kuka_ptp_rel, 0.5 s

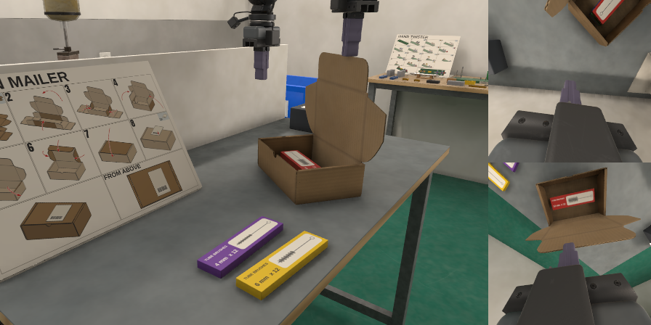R joints 89 2 -116 67 -65 9 -36, 536 -14 1044, 0 0 -100, -23 97 0, 0. L joints 84 40 -125 108 -53 -16 108, 377 220 963, 0 0 -100, -72 -69 0, 0. Torso joints 621. Base. Camera 263 -841 1099, 6 94 -34, 100 -6 1

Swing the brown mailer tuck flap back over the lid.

R: PTP_REL {A1 -1.41, A2 4.81, A3 0.87, A4 11.50, A5 0.76, A6 -6.46, A7 5.56}
R: GRIP(0.1)
L: PTP_REL {A1 0.06, A2 0.11, A3 -0.03, A4 0.14, A5 -0.05, A6 -0.02, A7 0.02}
